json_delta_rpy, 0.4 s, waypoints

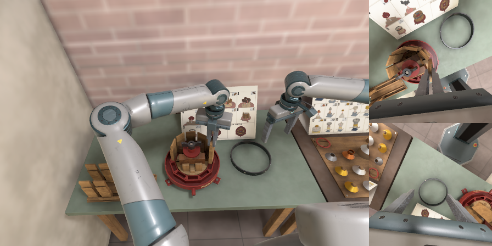R 547 -210 248, 0 0 -100, -24 97 0, 108. L 555 67 248, -1 1 -100, -43 -90 0, 9. Base. Camera 30 228 925, 70 -7 -71, -15 -99 -5

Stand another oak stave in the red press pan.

{"right": {"position": {"x": -0.1, "y": -0.2, "z": -0.1}}, "left": {"position": {"x": -0.3, "y": -0.2, "z": -33.6}, "rotation": {"roll": -0.2, "pitch": -0.2, "yaw": 0.0}, "grip": 0.00}, "base": {"forward": 0.0, "left": -0.1, "turn_left": 0.0}}
